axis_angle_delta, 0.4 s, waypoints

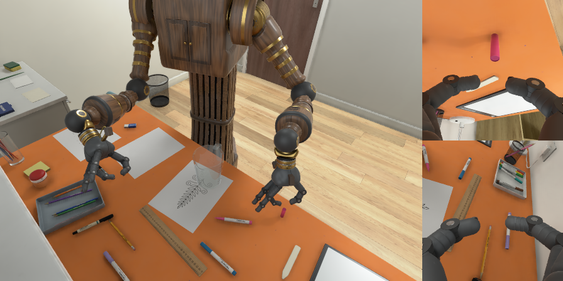R 715 16 222, 35 83 -44, 87 -12 47, 27, tips 0 -23 130, 23 103 129, 0 22 131, -23 103 129. L 521 517 77, 35 22 -91, -48 88 3, 27, tips 0 24 129, 23 -102 129, 0 -21 131, -23 -102 129. Camera 1063 459 802, -69 -28 -66, -37 93 0

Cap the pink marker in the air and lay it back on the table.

right position: -0.2 -0.1 -1.0; rotation: 0.66 0.23 -0.72 4.3; thumb: 0.0 0.0 0.0; index: 0.0 0.0 0.0; middle: 0.0 0.0 0.0; ring: 0.0 0.0 0.0
left position: 0.0 0.4 -1.1; rotation: -0.60 0.45 0.66 5.7; gripper: 2.7; thumb: 0.0 0.0 0.0; index: 0.0 -0.1 -0.1; middle: 0.0 0.0 0.0; ring: 0.0 -0.1 -0.1
